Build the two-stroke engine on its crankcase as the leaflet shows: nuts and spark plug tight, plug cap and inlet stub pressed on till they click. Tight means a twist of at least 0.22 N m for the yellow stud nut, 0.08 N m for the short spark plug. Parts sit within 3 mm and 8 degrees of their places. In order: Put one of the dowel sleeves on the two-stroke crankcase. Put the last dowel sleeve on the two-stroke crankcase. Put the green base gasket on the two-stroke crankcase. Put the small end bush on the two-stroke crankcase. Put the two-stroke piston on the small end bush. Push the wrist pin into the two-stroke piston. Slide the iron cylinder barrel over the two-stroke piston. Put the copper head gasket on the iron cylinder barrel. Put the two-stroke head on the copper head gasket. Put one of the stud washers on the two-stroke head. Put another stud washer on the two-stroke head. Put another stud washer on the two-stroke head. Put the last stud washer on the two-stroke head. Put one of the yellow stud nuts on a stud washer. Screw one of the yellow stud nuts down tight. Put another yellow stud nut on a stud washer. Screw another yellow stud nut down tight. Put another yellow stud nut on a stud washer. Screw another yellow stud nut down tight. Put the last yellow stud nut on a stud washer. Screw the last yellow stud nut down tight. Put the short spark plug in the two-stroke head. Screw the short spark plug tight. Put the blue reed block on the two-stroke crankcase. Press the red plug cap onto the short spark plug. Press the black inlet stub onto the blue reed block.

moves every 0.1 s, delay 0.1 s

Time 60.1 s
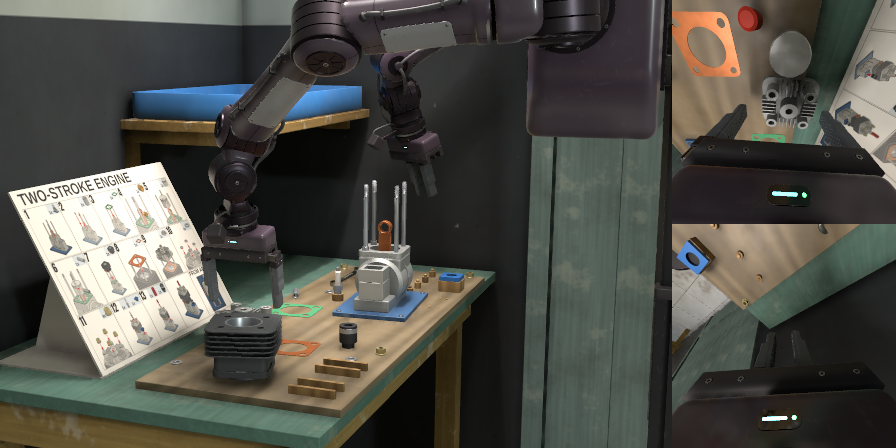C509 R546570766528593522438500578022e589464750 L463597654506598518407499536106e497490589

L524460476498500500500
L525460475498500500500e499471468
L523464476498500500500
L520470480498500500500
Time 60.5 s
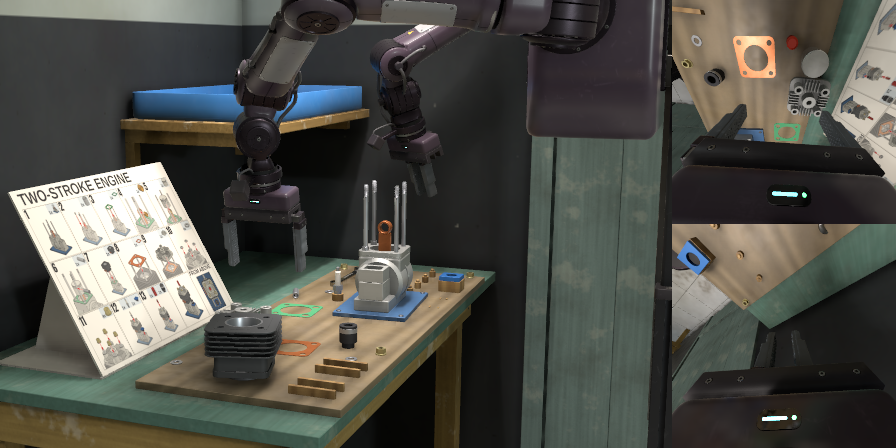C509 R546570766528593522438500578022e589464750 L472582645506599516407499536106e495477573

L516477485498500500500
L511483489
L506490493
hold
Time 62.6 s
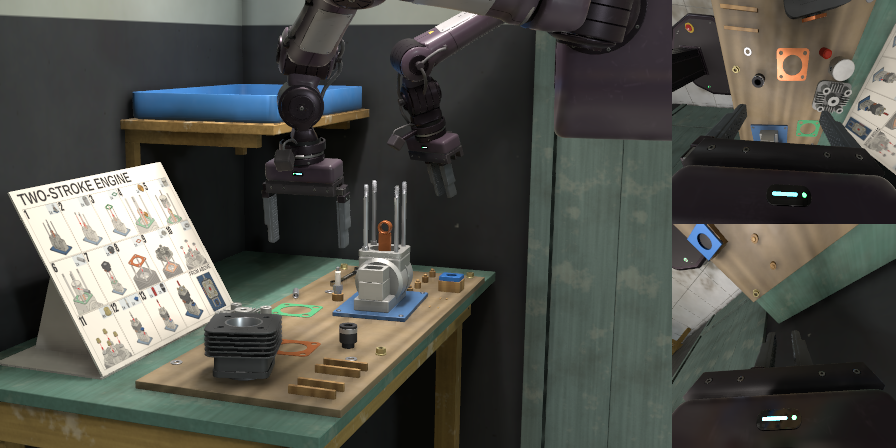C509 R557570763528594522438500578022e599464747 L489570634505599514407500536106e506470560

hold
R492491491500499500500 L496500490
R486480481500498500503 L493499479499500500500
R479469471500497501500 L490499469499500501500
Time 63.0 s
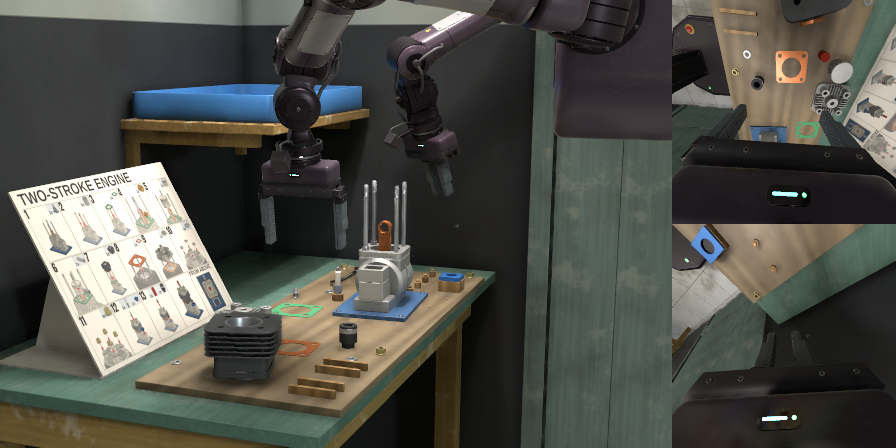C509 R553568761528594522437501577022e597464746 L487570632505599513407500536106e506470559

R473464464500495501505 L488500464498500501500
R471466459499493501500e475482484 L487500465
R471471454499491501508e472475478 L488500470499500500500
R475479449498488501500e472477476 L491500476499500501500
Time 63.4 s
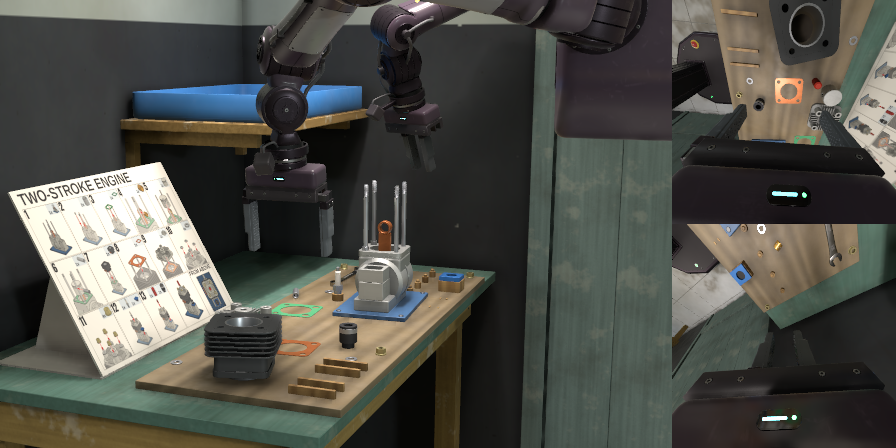C509 R541553744524594524430500571032e591457742 L482571617505599511407500536106e508470550

R479487444498486501505e474478474 L493500482499500501500
R482494442498484502500e474484474 L498499490
R484498440497482502506e475492477
R486501440496481501500e474497477 L501499500
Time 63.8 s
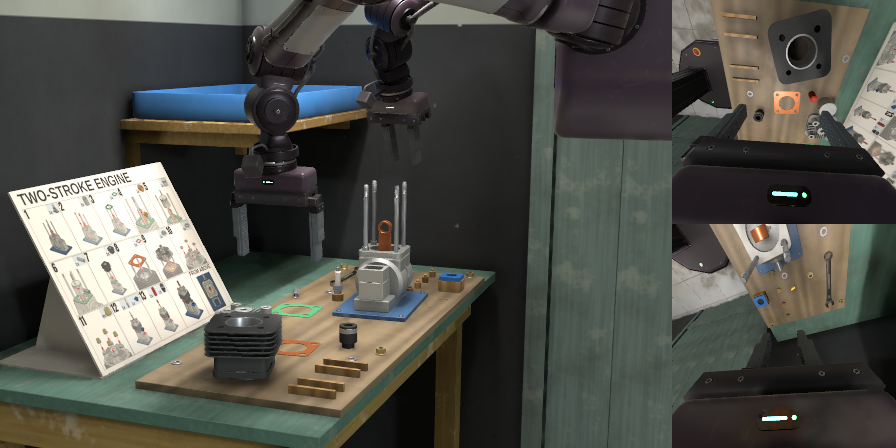C509 R531548719516595526415500553043e580447731 L479571611504599510407500536106e510469545

R486501440497481501506e474498475
R485501440497482501500e473500472
R485501440496482501506e474501470
R484503443496480501500e476502470
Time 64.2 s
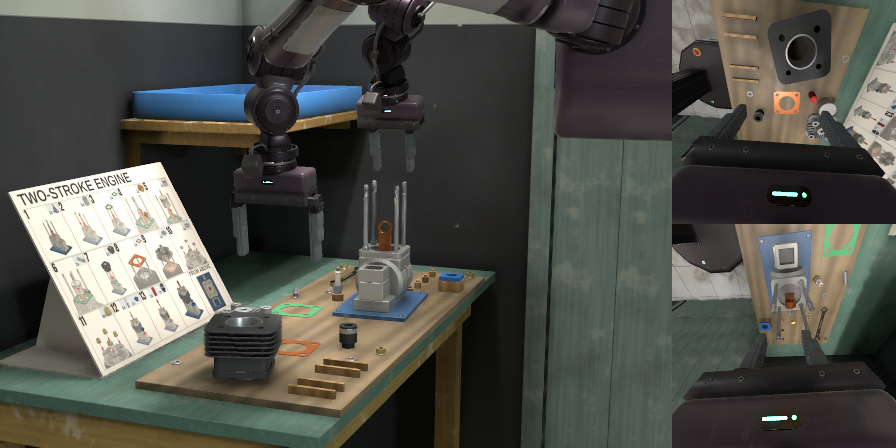C509 R524549692508596525404501527055e569445720 L479571611504599510407500536106e510469545

R483507449496479501506e478505471
R482515462495478501500e481510477
R480523475495475500506e484513484
R476533489495471500500e486518490
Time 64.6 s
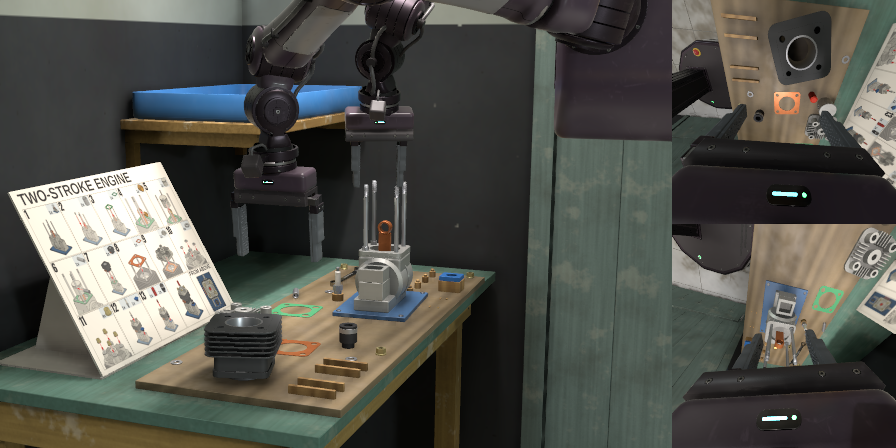C509 R517553673500598521400501498061e559447707 L479571611504599510407500536106e510469545

R473542500494468499507e487523495
R472547508494466498500e488534504
R472549512494465498507e489545509
R472551514495464498500e490550506
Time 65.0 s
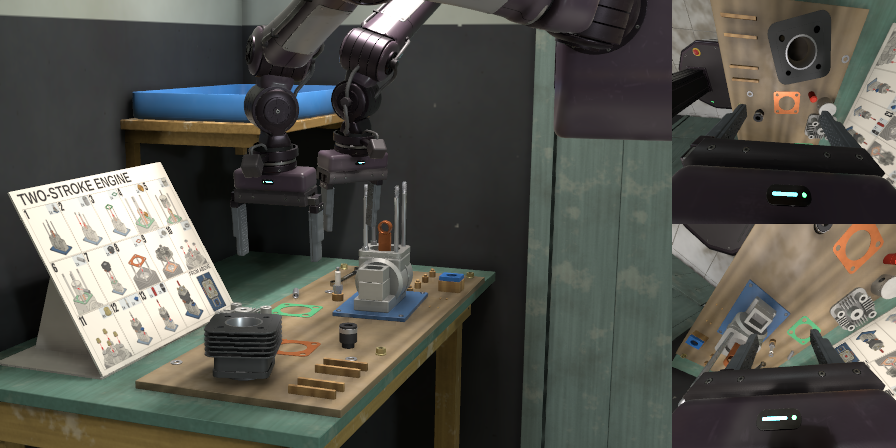C509 R503573671495599510416501446081e553458705 L479571611504599510407500536106e510469545

R473550515496465497505e491554501 L502499500
R475546514497468496500e491554491
R479542513497471497500e493549483 Le499498506
R483532514498479498500e497541483
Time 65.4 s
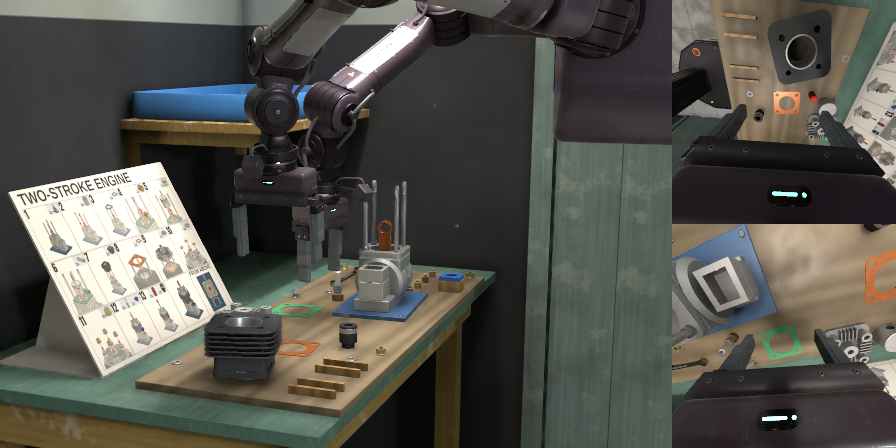C509 R491595676498600502454501411086e549480704 L479571611504599510407500536106e510470545

R488522515499488499500e498532483
R494514513500495500500e499522488
R496506510e500514493
R499503506
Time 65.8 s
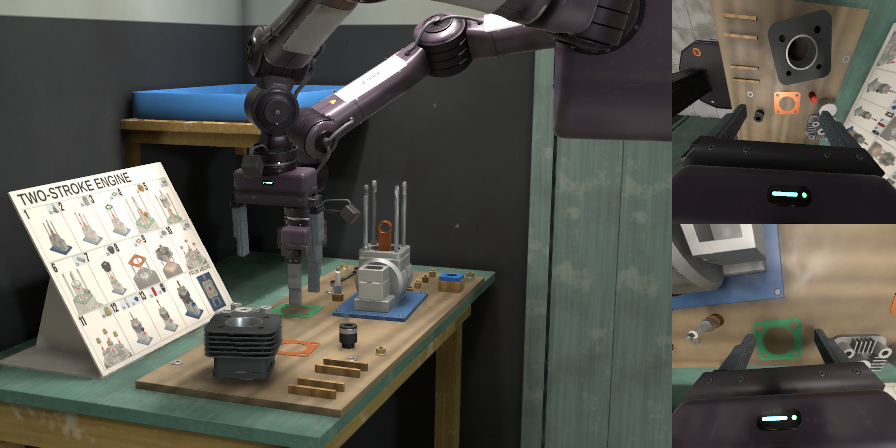C509 R485604681500600500470500405086e548494698 L479571611504599510407500536106e510468545

R501501504500500500500
hold
R502500502
hold
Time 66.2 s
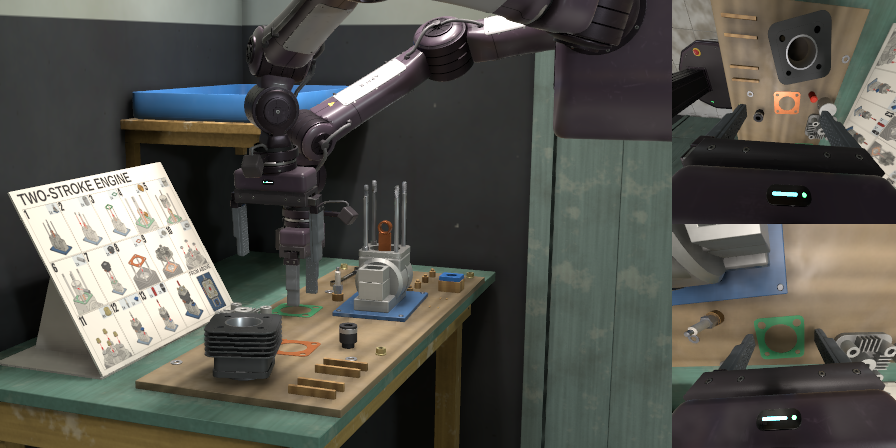C509 R485605682500600500470500405086e548495698 L479571611504599510407500536106e510468545

hold
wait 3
R504499502 L502499501
L502499502
R503499502
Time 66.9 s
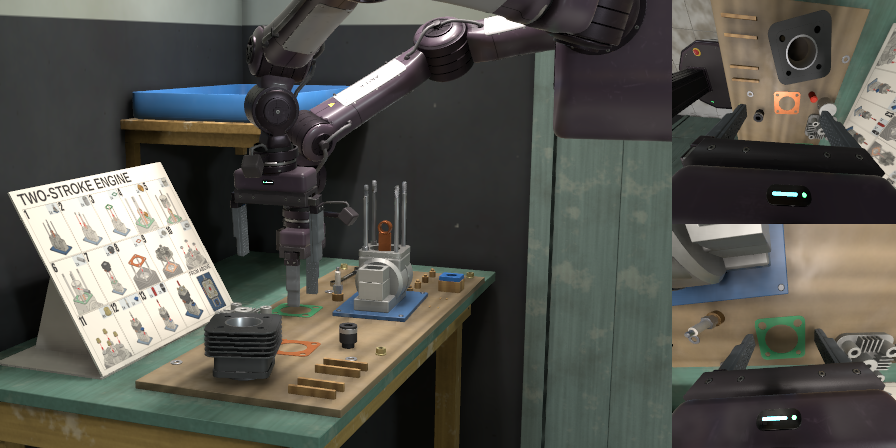C509 R485605683500600500470500405086e548495698 L479571611504599510407500536106e510468545

hold
hold
hold
R496502503
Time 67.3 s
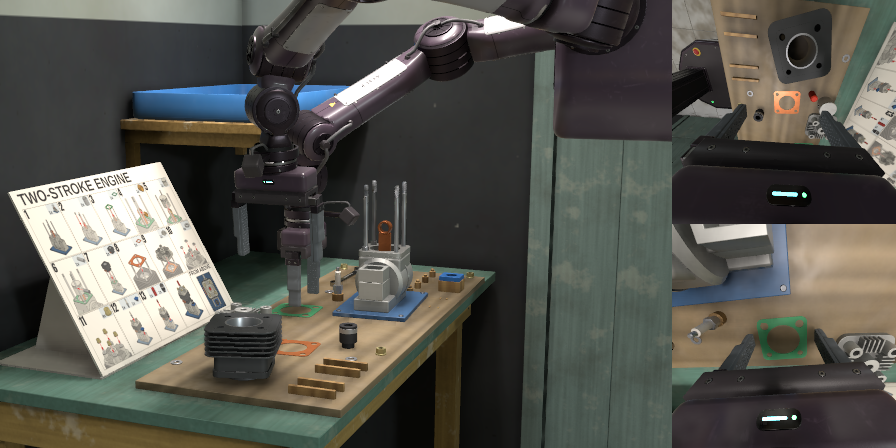C509 R486605683500600500470500405086e548495699 L479571611504599510407500536106e510468546

R491506507
R493509506
R497509503e501521477
R501508501e502518482
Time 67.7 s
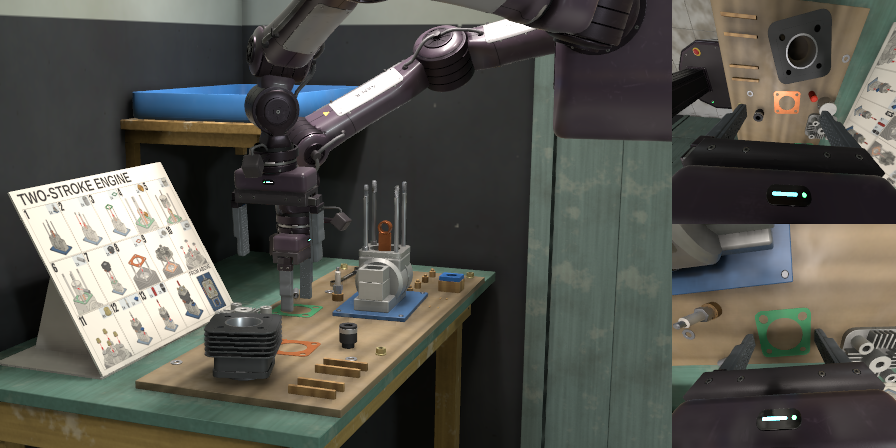C509 R482608685500600500470500405086e548499692 L479571611504599510407500536106e510468546

R503506501e501512486
R503502501
R503500500500500501494
hold
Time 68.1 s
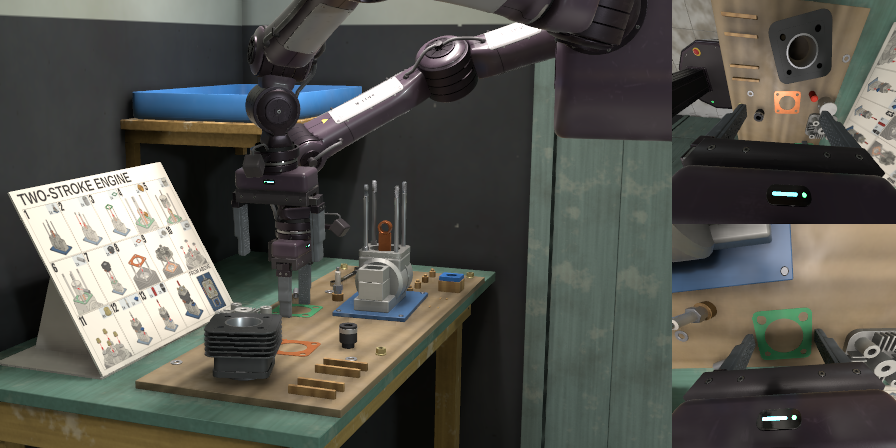C509 R481611685500600500470500405086e548504688 L479571611504599510407500536106e510468546

hold
hold
hold
hold
R503501501
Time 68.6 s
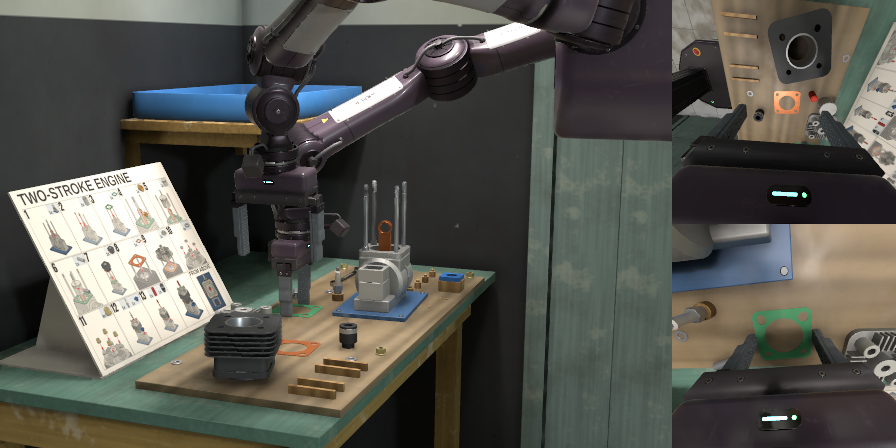C509 R481611685500600500470500405080e548504689 L479571611504599510407500536106e510468546

R503502501500499500500
R504502501500494500500
R504502501500489500500
R504502501500487500500
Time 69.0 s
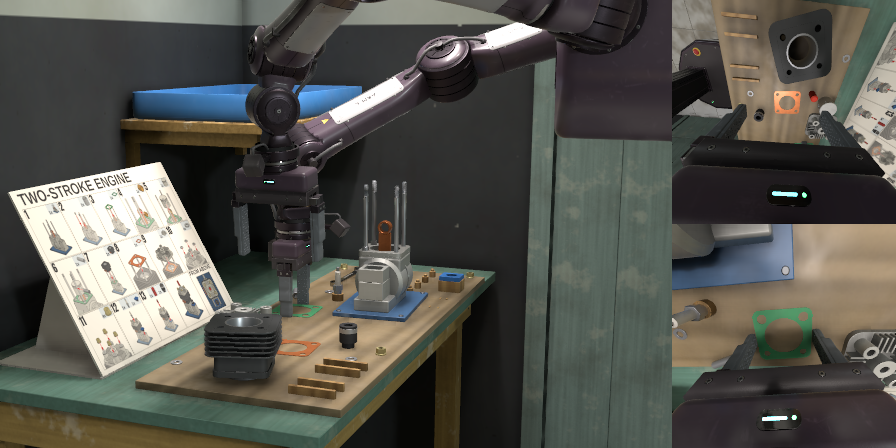C509 R481611685500600500473500404080e548504688 L479571611504599510407500536106e510468546

R504502500500486500500
R504502500500486500500
R504502500500486500500
R504502500500486500500e501506495
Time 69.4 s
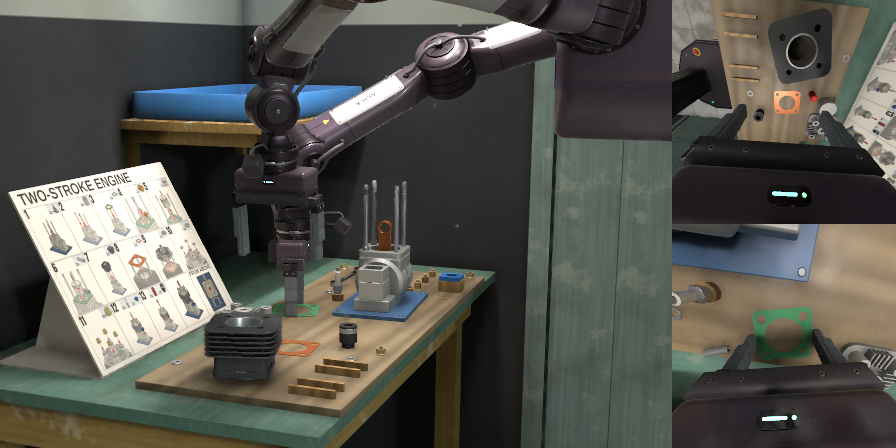C509 R481611685500600500494500400080e548503689 L479571611504599510407500536106e510468546

R505502500500486500500e501506495
R505502501500487500500
R504502501500487500500
R504502500500486500500
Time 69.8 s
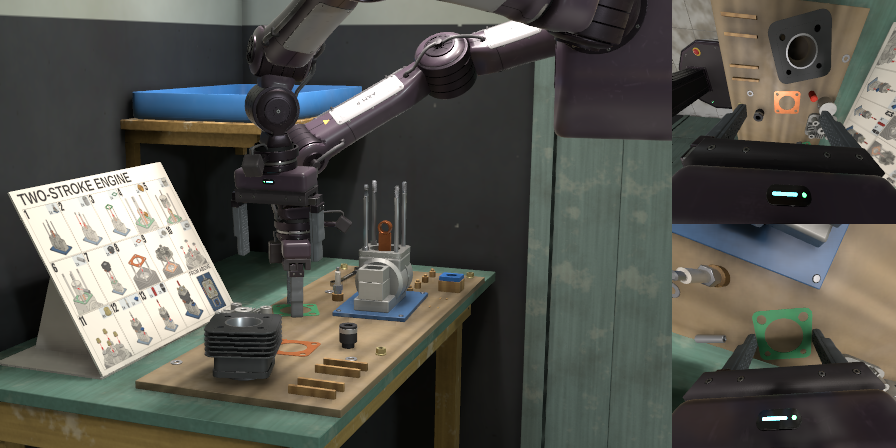C509 R481611685500600500515500401080e548502689 L479571611504599510407500536106e510468546

R504502499500487500500e501506496
R505501496499492500500e501507497
R507500492498497499500
R508500488
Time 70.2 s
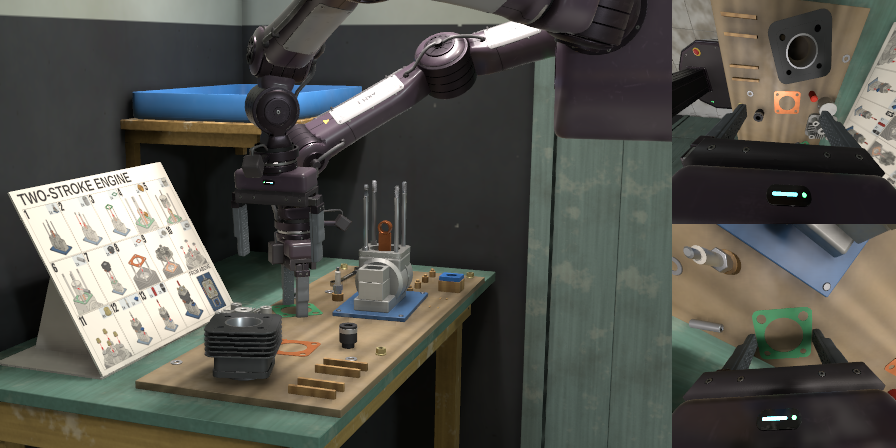C509 R481610684500600500531500405080e548502689 L479571611504599510407500536106e510468546

R509501485
R509501485
R509501485
R509501486
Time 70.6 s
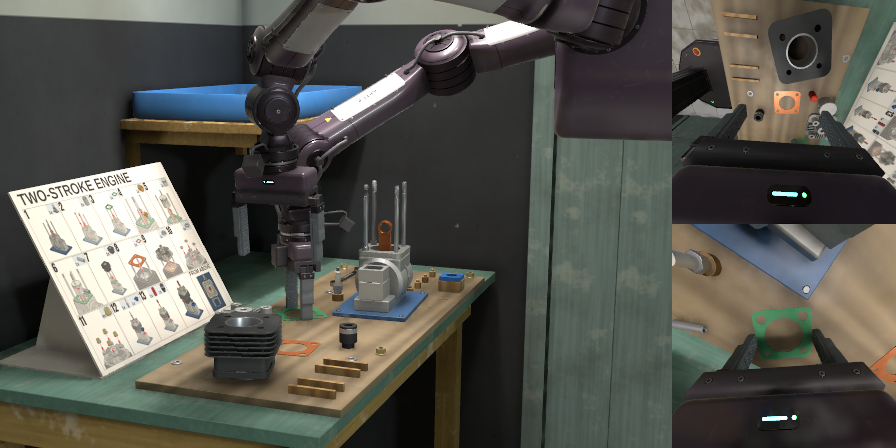C509 R484610678500600499532499405080e547501690 L479571611504599510407500536106e510468546

R509501486
R508501485
R508501485
R509501484
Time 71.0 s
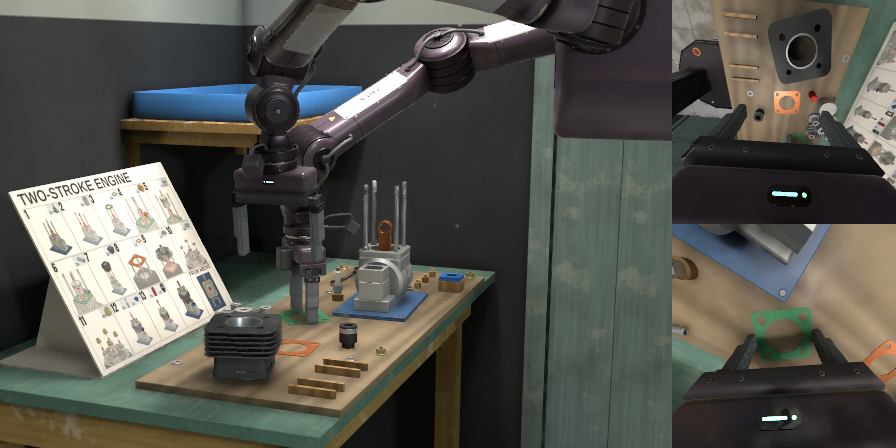C509 R486610672500600499532499405080e547500690 L479571611504599510407500536106e510468546

R508501485
R508501485
R508501485
R508501486
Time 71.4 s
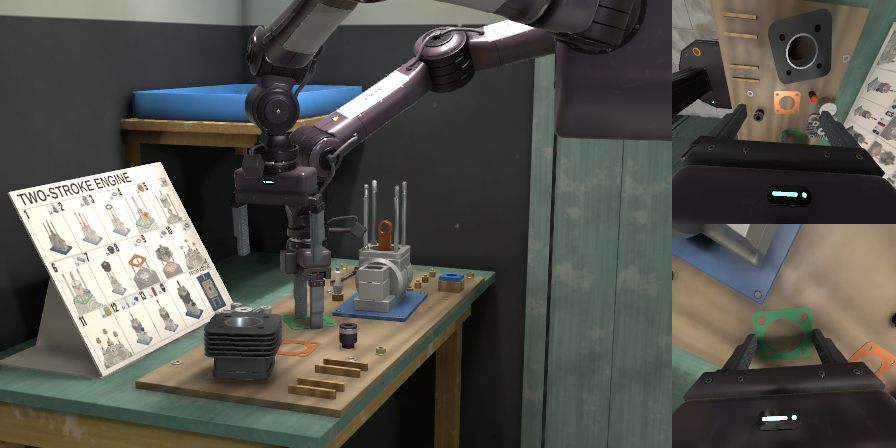C509 R488610665500600499532499405080e547500689 L479571611504599510407500536106e510468546

R508501486
R507501487
R506501490
R504501495500500500500
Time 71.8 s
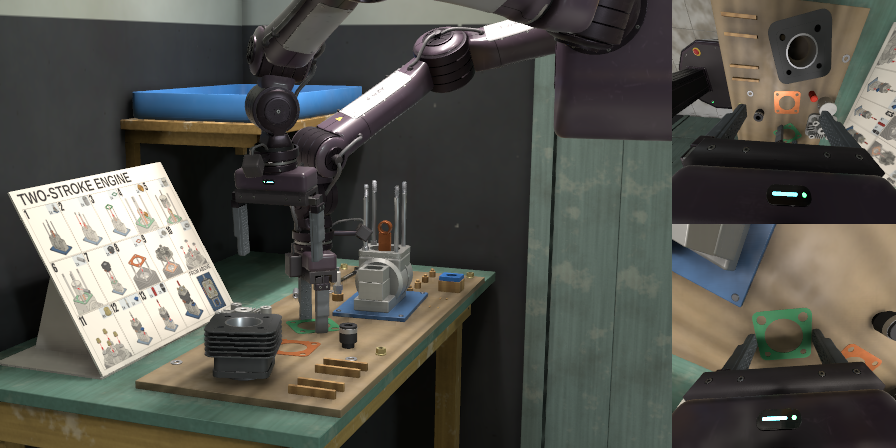C509 R490610659500600499532499405080e547500688 L479571611504599510407500536106e510468546

R503502499
R503502500500494500500
R503502501500488500500
R502502501500486500500
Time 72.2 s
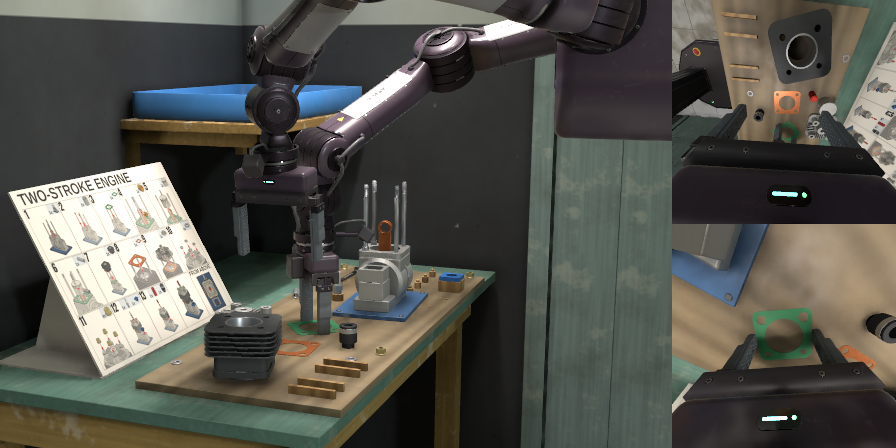C509 R491611658500600500533500406080e547500687 L479571611504599510407500536106e510468546

R502502501500486500500
R502502501500486500500e501506497
R502502501500485500500
R502502502500486500500
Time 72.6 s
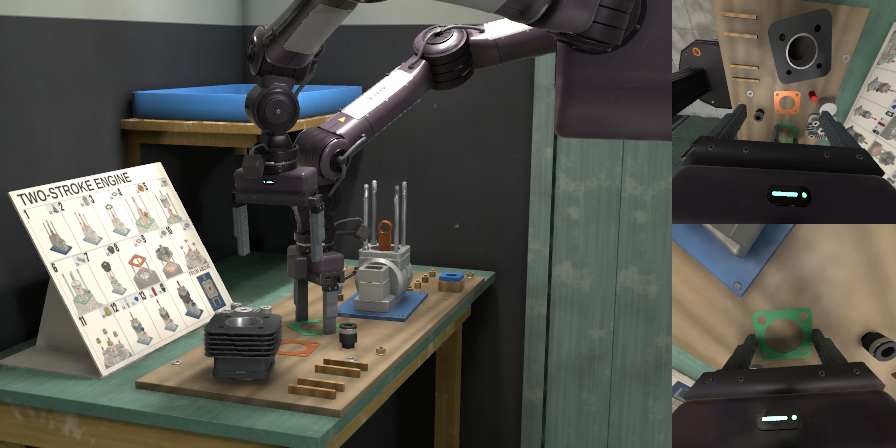C509 R491611658500600500555500416080e546499687 L479571611504599510407500536106e510468546

R502502501500486500500
R503502500500486500500e502506497
R502502500500486500500
R502502502500486500500
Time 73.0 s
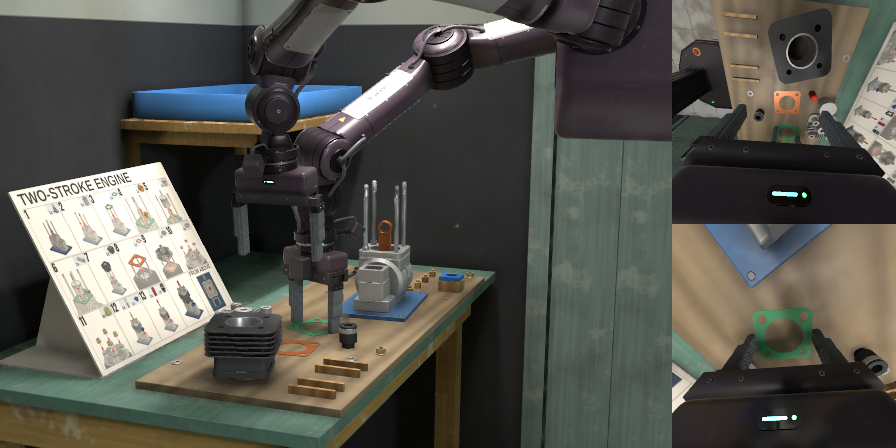C509 R491611658500600500572500430080e547499687 L479571611504599510407500536106e510468546

R502502502500485500500
R502502501500485500500e501506497
R502502500500486500500
R502502501500486500500
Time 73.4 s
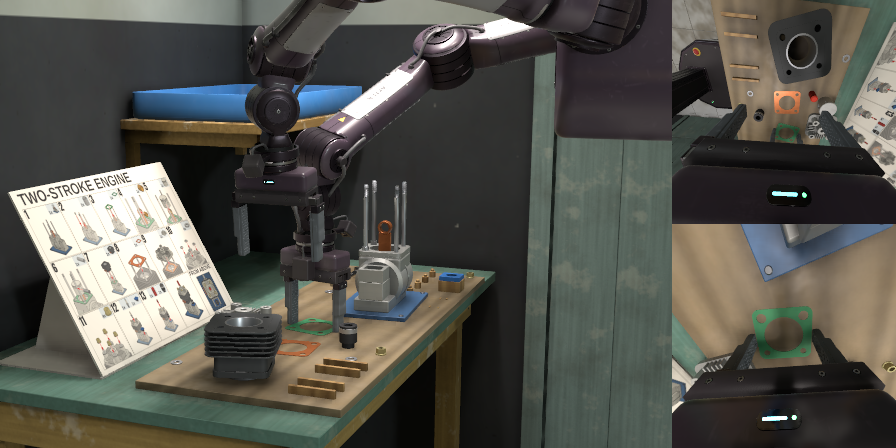C509 R491611658500600500585500448080e546499687 L479571611504599510407500536106e510468546

R503502501500487500500
R507501499499492499500
R511500498499497498500
R514500496
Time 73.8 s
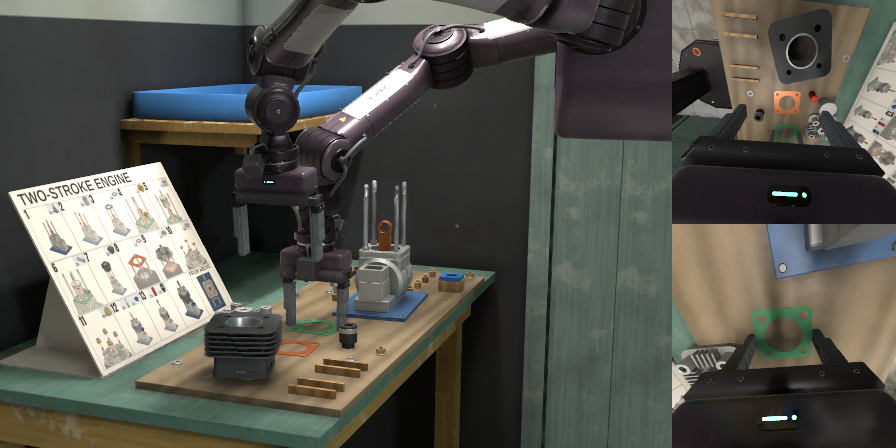C509 R492610657500600500593500464080e546498687 L479571611504599510407500536106e510468546

R516501495
R517501495
R518501495
R517501495e502504505
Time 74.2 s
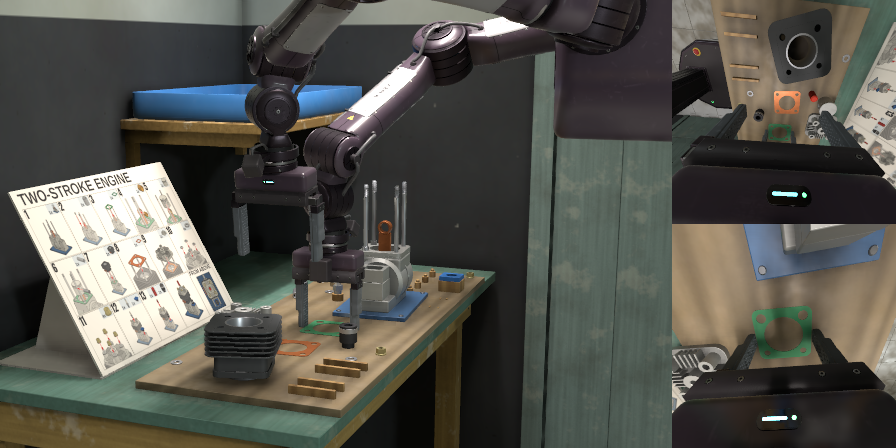C509 R497610655501600500593499464080e547497691 L479571611504599510407500536106e510468546

R516501495e502505504
R517501495
R517501495 L501500500
R517501495
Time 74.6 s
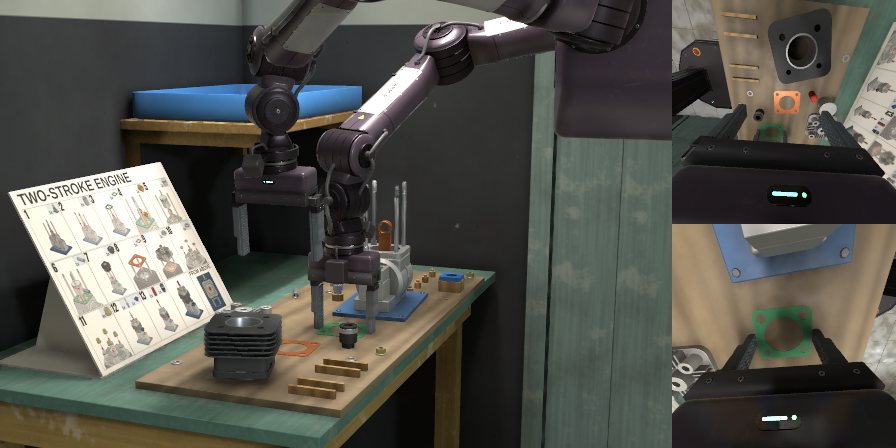C509 R504610653501600500593499464080e548497695 L479571611504599510407500536106e510468546

R517501495
R517501495
R517500495
R517501495
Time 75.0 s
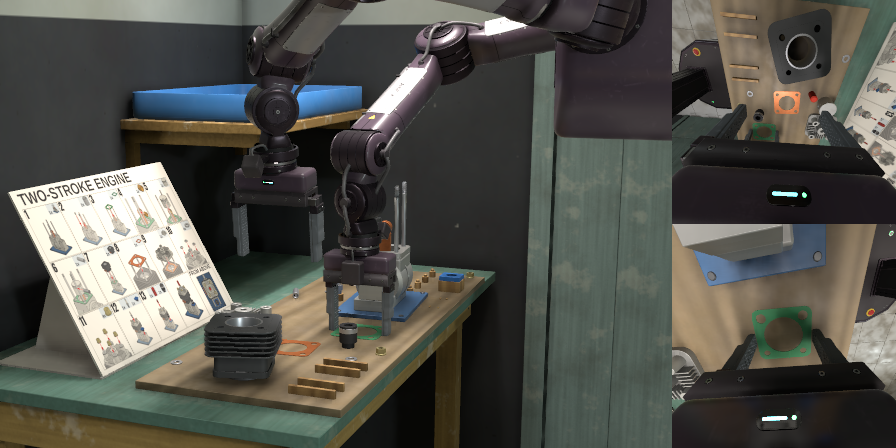C509 R510610650501600500593499464080e548497697 L479571611504599510407500536106e510468546

R516501495
R517501495
R516501495
R516501495
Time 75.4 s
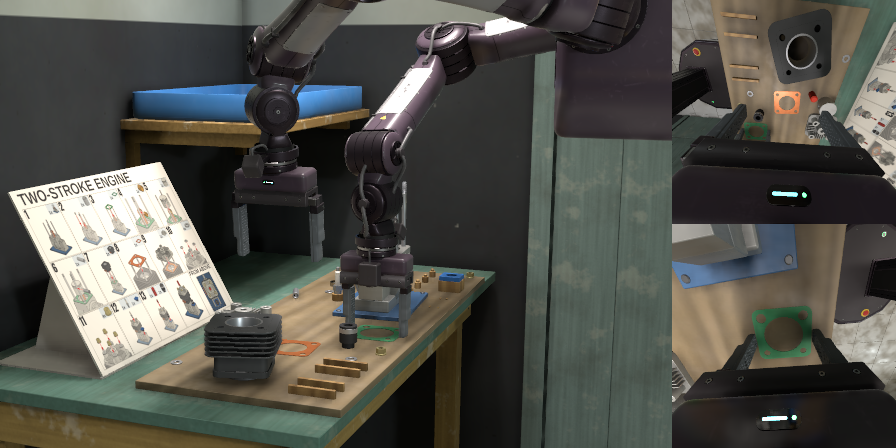C509 R516610648501600500593499464080e549497699 L479571611504599510407500536106e510468546

R516501495
R517501495
R517501495
R516501494
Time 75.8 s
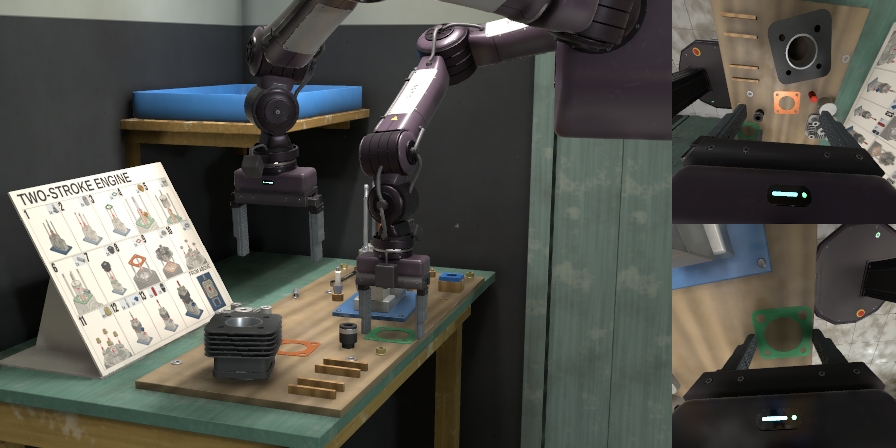C509 R523610646501600500593499464080e549498700 L479571611504599510407500536106e510468546

R515501495
R514501496
R510501497
R507501499
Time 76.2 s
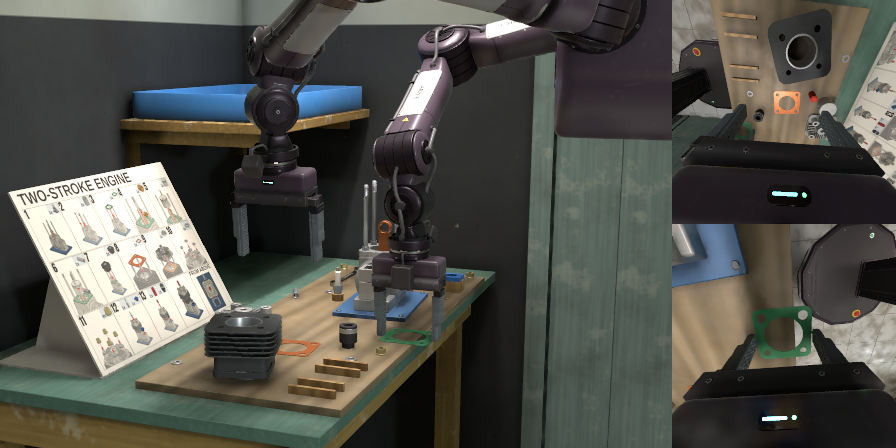C509 R529610643501600500593499464080e550499701 L479571611504599510407500536106e510468546

hold
hold
R501501501
R501501501500500499508
hold
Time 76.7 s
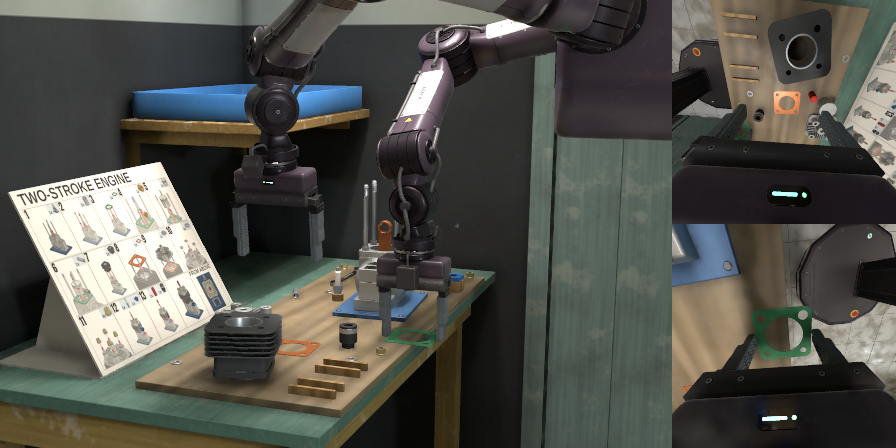C509 R531610643501600500593499464080e550499701 L479571611504599510407500536106e510468546

hold
hold
hold
R498501502
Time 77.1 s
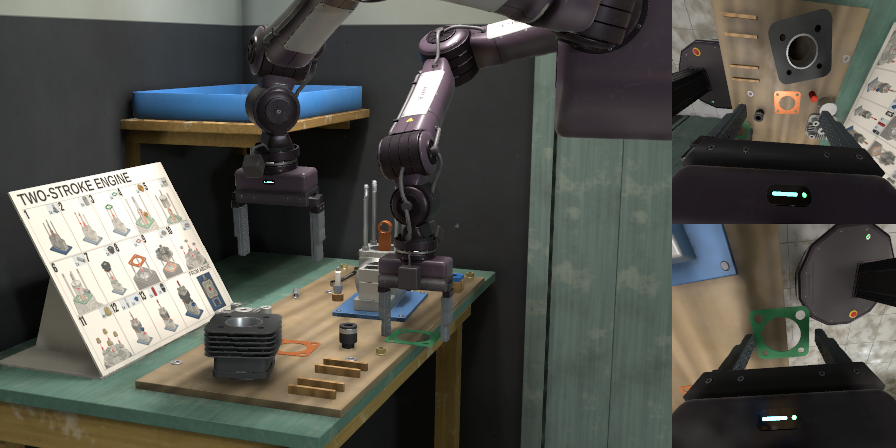C509 R532610642501600500594498465088e550499701 L479571611504599510407500536106e510468546

hold
hold
hold
R497493502500501501500
R496485503
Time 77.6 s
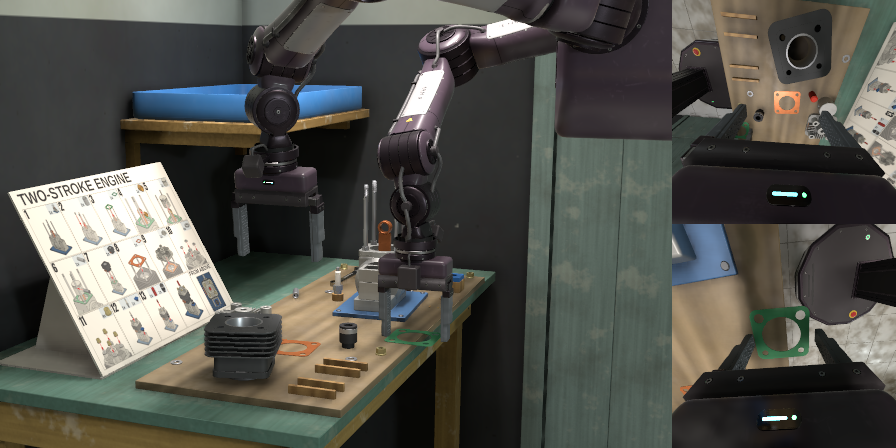C509 R532610642502600500594498465088e550499701 L479571611504599510407500536106e510468546

R497478502500501501500
R499475500
R501477500
R502482500
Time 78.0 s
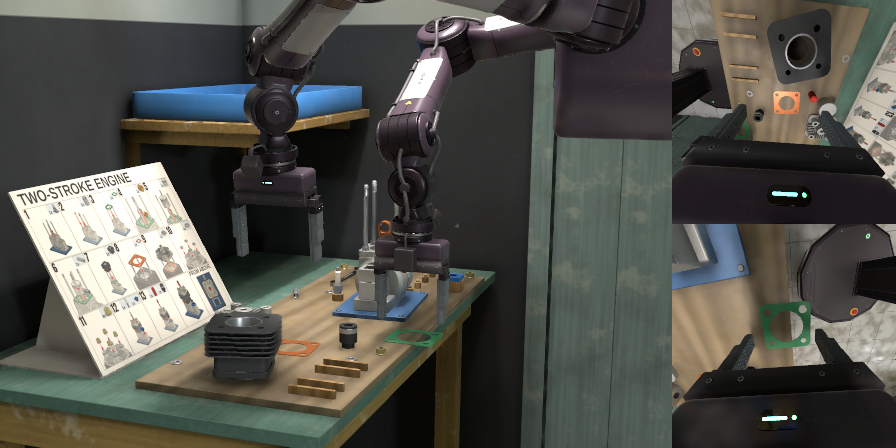C509 R530602643500600500593500463088e550494703 L479571611504599510407500536106e510468546

R501490501
hold
hold
hold
